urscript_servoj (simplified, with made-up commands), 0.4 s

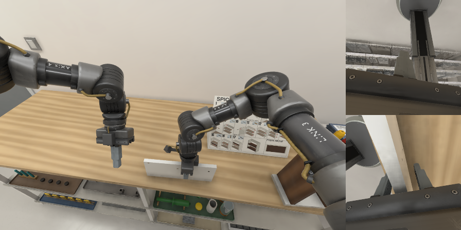R joints 90 9 -120 104 -61 -6 -77, 446 -90 68, 0 0 -100, 98 -17 0, 45. L joints 110 16 -121 102 -70 49 -26, 400 161 248, -58 4 -82, -23 -96 12, 0. Torso joints 855. Base. Head -4 42. Camera 134 -7 697, 74 -6 -67, -8 -100 0
right: servoj([1.5791, 0.1575, -2.0859, 1.8188, -1.0703, -0.1131, -1.3377])
right: rq_move(150)
left: servoj([1.9220, 0.2762, -2.1123, 1.7719, -1.2205, 0.8494, -0.4614])
left: rq_move(255)
set_torso([0.855])
set_base([0.000, 0.000, 0.0000])
set_head([-0.0767, 0.7348])

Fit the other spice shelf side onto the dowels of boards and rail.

right: servoj([1.5728, 0.1570, -2.0889, 1.8147, -1.0665, -0.1188, -1.3416])
right: rq_move(243)
left: servoj([1.9216, 0.2763, -2.1129, 1.7714, -1.2204, 0.8496, -0.4623])
left: rq_move(254)
set_base([0.000, 0.000, 0.0003])
